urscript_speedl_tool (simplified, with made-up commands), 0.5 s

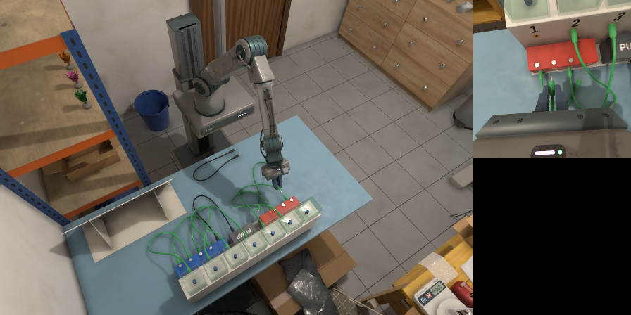R 198 1138 578, 19 92 -35, -88 0 -48, 11. Base. Camera 1266, 2 84 53, 100 -2 0

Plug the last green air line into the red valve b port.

speedl(in_tool([-0.038, 0.020, 0.140, 0.03, -0.01, -0.05]), a=5)
rq_move(254)
set_base([0.000, 0.000, 0.000])
